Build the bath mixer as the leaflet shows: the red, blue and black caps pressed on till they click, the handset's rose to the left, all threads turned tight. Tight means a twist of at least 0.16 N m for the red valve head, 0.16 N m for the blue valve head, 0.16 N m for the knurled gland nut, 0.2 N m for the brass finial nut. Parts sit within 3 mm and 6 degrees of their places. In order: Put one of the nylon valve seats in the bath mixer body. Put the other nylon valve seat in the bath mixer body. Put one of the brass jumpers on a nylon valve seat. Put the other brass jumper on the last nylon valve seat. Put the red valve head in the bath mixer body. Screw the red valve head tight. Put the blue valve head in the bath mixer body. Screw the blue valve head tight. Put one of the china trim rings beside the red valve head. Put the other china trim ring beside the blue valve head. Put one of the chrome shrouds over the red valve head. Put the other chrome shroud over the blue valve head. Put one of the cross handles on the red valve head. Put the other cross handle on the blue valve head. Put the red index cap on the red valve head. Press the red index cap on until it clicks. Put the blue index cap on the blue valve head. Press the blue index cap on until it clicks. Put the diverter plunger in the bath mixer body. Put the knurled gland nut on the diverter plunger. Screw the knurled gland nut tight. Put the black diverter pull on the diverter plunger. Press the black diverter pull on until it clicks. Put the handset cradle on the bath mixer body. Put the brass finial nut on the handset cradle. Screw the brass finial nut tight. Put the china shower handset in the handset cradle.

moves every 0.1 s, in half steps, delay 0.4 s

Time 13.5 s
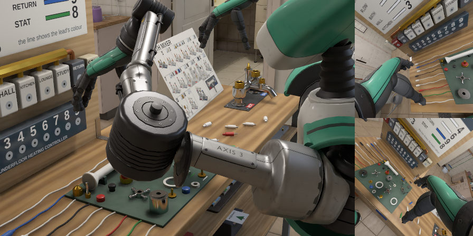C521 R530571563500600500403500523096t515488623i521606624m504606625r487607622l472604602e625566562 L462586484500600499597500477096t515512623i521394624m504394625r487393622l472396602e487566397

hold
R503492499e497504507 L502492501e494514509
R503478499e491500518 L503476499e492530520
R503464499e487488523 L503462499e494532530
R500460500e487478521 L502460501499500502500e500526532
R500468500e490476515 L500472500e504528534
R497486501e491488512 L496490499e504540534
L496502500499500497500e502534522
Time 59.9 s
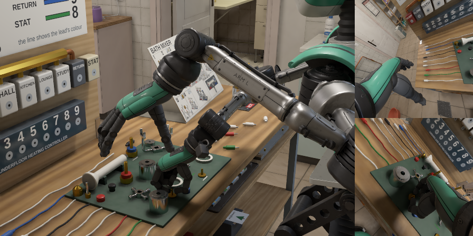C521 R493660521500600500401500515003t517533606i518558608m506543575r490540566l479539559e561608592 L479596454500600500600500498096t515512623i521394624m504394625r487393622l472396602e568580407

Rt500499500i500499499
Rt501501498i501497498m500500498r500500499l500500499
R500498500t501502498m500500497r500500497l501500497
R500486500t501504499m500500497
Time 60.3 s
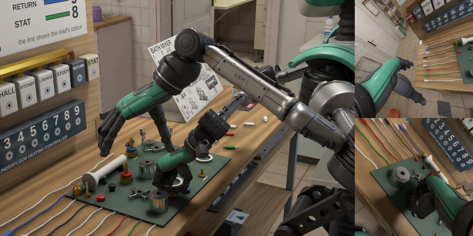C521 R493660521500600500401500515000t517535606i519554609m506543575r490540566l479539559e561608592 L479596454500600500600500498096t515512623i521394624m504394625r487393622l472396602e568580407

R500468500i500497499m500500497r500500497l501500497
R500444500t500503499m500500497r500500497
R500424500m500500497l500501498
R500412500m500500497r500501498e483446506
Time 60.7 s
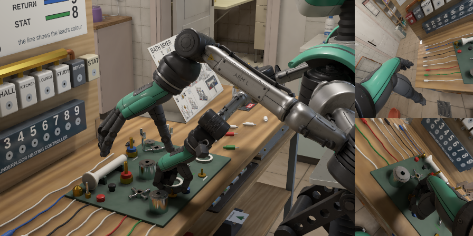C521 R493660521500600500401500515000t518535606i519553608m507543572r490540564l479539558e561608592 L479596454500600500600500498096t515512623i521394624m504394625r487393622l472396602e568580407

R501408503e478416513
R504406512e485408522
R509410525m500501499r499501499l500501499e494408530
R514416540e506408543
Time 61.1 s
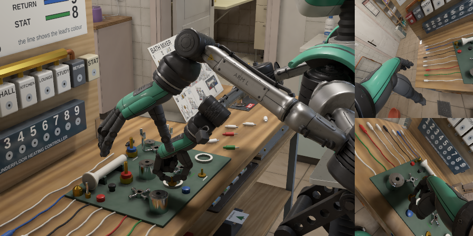C521 R493647521500600500401500515000t518536606i519553608m507543568r490540561l479540555e558601593 L479596454500600500600500498096t515512623i521394624m504394625r487393622l472396602e568580407

R517428548e514432546
R515444543e515462538
R512462530
R505480515
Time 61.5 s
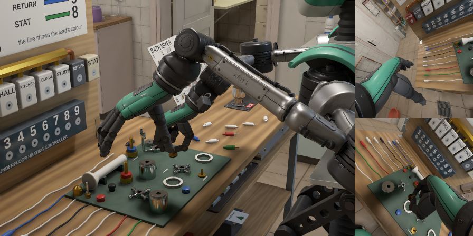C521 R495627525499600500401499515000t518536606i519553608m507544566r490541560l479541554e557581600 L479596454500600500600500498096t515512623i521394624m504394625r487393622l472396602e568580407

R500494504
hold
hold
hold
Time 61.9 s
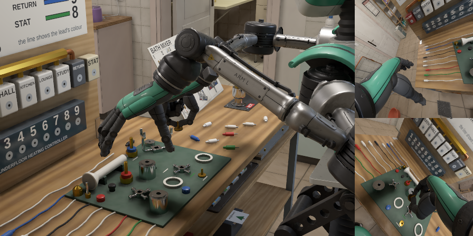C521 R498616533500600500401500515000t518536606i519553608m507544566r490541559l478541554e560576606 L479596454500600500600500498096t515512623i521394624m504394625r487393622l472396602e568580407

R507500520
R515500543
R525498572500498500500
R532498592
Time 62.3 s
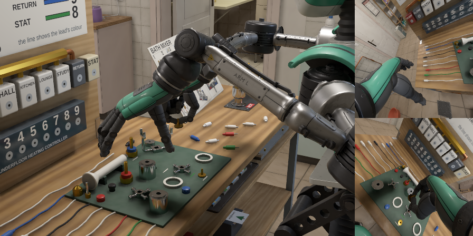C521 R498616533500600500401500515000t518536606i519553608m507544566r490541559l478541554e560576606 L479596454500600500600500498096t515512623i521394624m504394625r487393622l472396602e568580407

R536500603e563506585
R538500605e572500583
R538500605501498498500
R538498605
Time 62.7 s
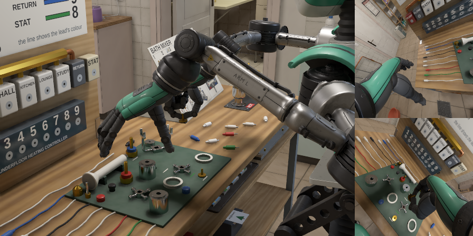C521 R503616550499600500401499514000t518536606i519553608m507544566r490541559l478541554e567577619 L479596454500600500600500498096t515512623i521394624m504394625r487393622l472396602e568580407

R539500606
R539500606501498498500
R537500607e602502547
R537500607e602496536
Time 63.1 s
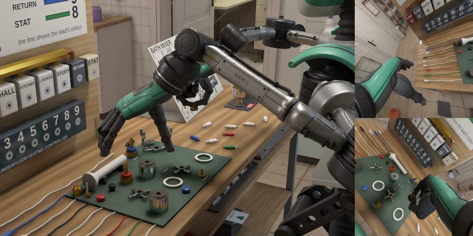C521 R512616573499600500401499513000t518536606i519553608m507544566r490541559l478541554e584579636 L479596454500600500600500498096t515512623i521394624m504394625r487393622l472396602e568580407

R538498605500498500500
R538500605
R538500605
R537500607
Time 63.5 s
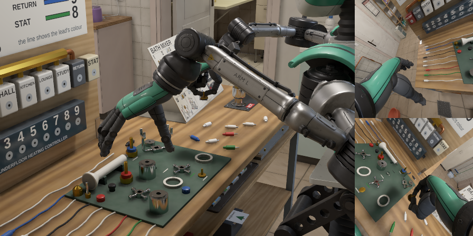C521 R520616596500600501401500512000t518536606i519553608m507544566r490541559l478541554e606580647 L479596454500600500600500498096t515512623i521394624m504394625r487393622l472396602e568579406

R537498607501498498500
R538498605
R538500605
R538500605
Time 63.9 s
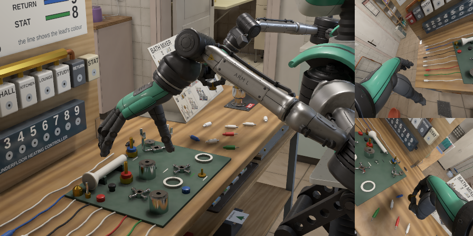C521 R527616616499600500401499511000t518536606i519553608m507544566r490541559l478541554e628580649 L479596454500600500600500498096t515512623i521394624m504394625r487393622l472396602e568579406

R538500605500498500500
R537500607
R537500607
R538500605
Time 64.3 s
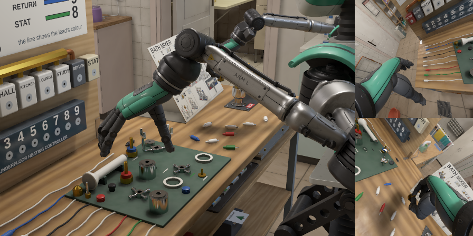C521 R535616639500600501401500510000t518536606i519553608m507544566r490541559l478541554e642580648 L479596454500600500600500498096t515512623i521394624m504394625r487393622l472396602e568579406

R538498605501498498500
R538500605
R538500605500498500500
R538502604
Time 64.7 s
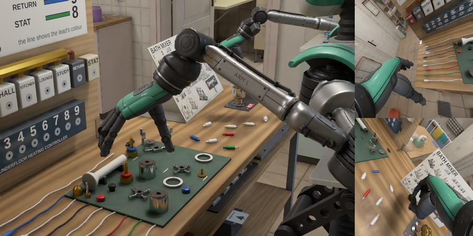C521 R545616665500600500400500509000t518536606i519553608m507544566r490541559l478541554e649579646 L479596454500600500600500498096t515512623i521394624m504394625r487393622l472396602e568579406

R535508600
R532520592e477500508
R522544563
R512564530
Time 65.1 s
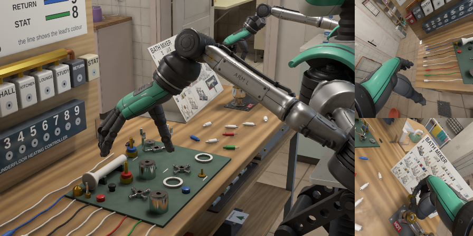C521 R552616685500600500400500508000t518536606i519553608m507544566r490541559l478541554e648580646 L479596454500600500600500498096t515512623i521394624m504394625r487393622l472396602e568579406

R503568508501498498500
R500550500
R501526498502500501500
hold
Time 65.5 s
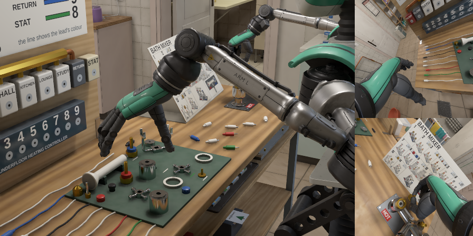C521 R557627699500600500400500507000t518536606i519553608m507544566r490541559l478541554e645581647 L479596454500600500600500498096t515512623i521394624m504394625r487393622l472396602e568579406

R500500500
R500500500
hold
hold
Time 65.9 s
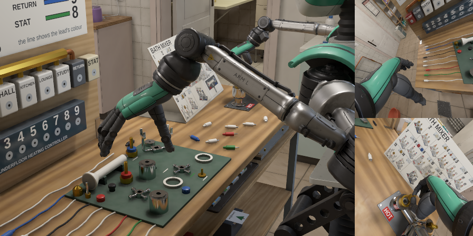C521 R557632699500600501400500507000t518536606i519553608m507544566r490541559l478541554e645582647 L479596454500600500600500498096t515512623i521394624m504394625r487393622l472396602e568579407

R505510498498500499500
R508518497
R507520499
R503516499
R503516499
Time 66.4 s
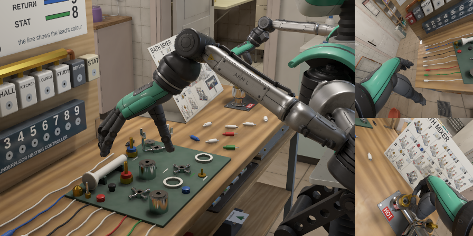C521 R558633699500600500400500507000t518536606i519553608m507544566r490541559l478541554e645582647 L479596454500600500600500498096t515512623i521394624m504394625r487393622l472396602e568579407

R500514500
R500512500
R500512500
hold
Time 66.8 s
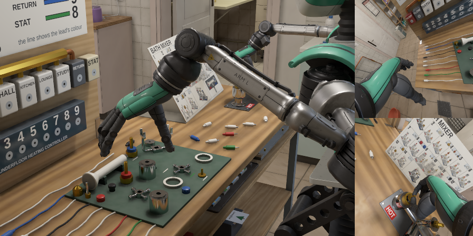C521 R558637698500600500400500507000t518536606i519553608m507544566r490541559l478541554e646583647 L479596454500600500600500498096t515512623i521394624m504394625r487393622l472396602e568579407

R500502500
hold
hold
Rt500501500i500498499
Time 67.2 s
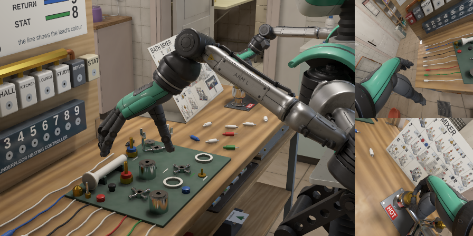C521 R558639699500600500400500507000t518536606i519553608m507544566r490541559l478541554e646583647 L479596454500600500600500498096t515512623i521394624m504394625r487393622l472396602e568579407

Rt499500500i500499500
Rt500499500i500501500
Rt501498500i500502500
Rt501498500i500503500
Rt500497501i499504500
Rt500495500i499510500m500500502r500500502l500500502
